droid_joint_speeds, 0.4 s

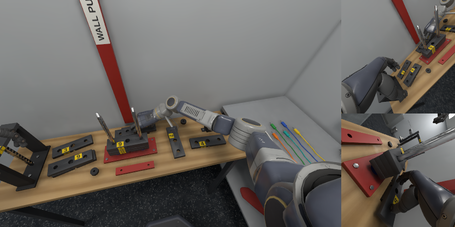R joints 19 60 -81 52 113 -49 -103, 584 31 802, 35 29 -89, -25 95 21, 70, tips 16 3 125, 24 88 125, 7 88 125, -10 40 66, -21 39 59. L joints 106 97 -74 116 106 -64 -4, 371 370 1053, 0 -1 -100, -97 26 0, 67, tips 15 -5 124, 24 -88 126, 6 -88 125, -9 -40 66, -22 -39 60. Torso joints 557. Base. Head -12 48. Camera 109 -14 1417, 66 -15 -74, -22 -98 0

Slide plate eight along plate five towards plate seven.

[0.08, 0.01, 0.00, 0.08, -0.04, -0.04, 0.04, 0.18, 0.000, 0.000, 0.000, 0.000, 0.000, 0.000, 0.000, 0.000, 0.000, 0.000, 0.000, 0.000, 0.000, 0.000, 0.000, 0.01, -0.01, 0.00, 0.00, 0.00, 0.00, -0.01, 0.29, 0.000, 0.000, 0.000, 0.000, 0.000, 0.000, 0.000, 0.000, 0.000, 0.000, 0.000, 0.000, 0.000, 0.000, 0.000, 0.000, 0.000, 0.000, 0.000, 0.00, 0.00]
